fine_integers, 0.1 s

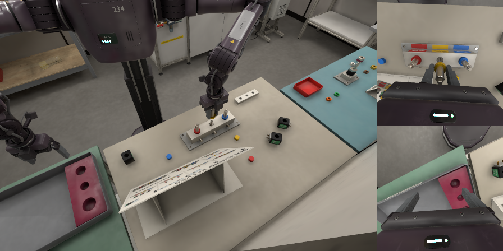R 439 -321 1003, 0 0 -100, 0 100 0, 110. L 335 331 973, 0 0 -100, -28 96 0, 30. Base. Camera 834 143 1620, -58 9 -81, 18 98 -2
43938,-32120,100287,-11,-31400,72,11000,33477,33133,97274,4473,-31078,-5,3026,0,0,0

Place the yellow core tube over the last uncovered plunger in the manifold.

44012,-32158,100238,-11,-31400,73,11000,33537,33253,96293,4487,-31103,-68,0,16,-3,1
